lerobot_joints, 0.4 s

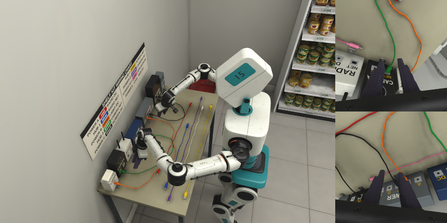R joints 96 21 -97 84 72 -89 100, 586 -137 112, 33 -23 -92, 59 80 1, 32. L joints 99 40 -101 85 76 -81 80, 606 283 111, 31 20 -93, -55 84 0, 32. Torso joints 367. Base. Camera 82 1013 1431, 26 -64 -72, -95 -31 -6
{"right_j1.pos": 95.7, "right_j2.pos": 21.0, "right_j3.pos": -96.8, "right_j4.pos": 84.1, "right_j5.pos": 72.3, "right_j6.pos": -89.4, "right_j7.pos": 100.2, "right_grip.pos": 25, "left_j1.pos": 98.5, "left_j2.pos": 40.1, "left_j3.pos": -101.0, "left_j4.pos": 85.3, "left_j5.pos": 75.6, "left_j6.pos": -80.7, "left_j7.pos": 80.0, "left_grip.pos": 25, "t1.pos": 367.2, "forward.pos": 0.0, "left.pos": 0.0, "turn_left.pos": 0.0}

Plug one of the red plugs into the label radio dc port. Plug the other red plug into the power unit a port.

{"right_j1.pos": 95.3, "right_j2.pos": 31.3, "right_j3.pos": -95.7, "right_j4.pos": 93.5, "right_j5.pos": 73.7, "right_j6.pos": -96.4, "right_j7.pos": 114.5, "right_grip.pos": 25, "left_j1.pos": 98.6, "left_j2.pos": 37.9, "left_j3.pos": -100.4, "left_j4.pos": 90.4, "left_j5.pos": 75.6, "left_j6.pos": -88.9, "left_j7.pos": 101.7, "left_grip.pos": 25, "t1.pos": 367.3, "forward.pos": 0.2, "left.pos": 0.0, "turn_left.pos": 0.0}
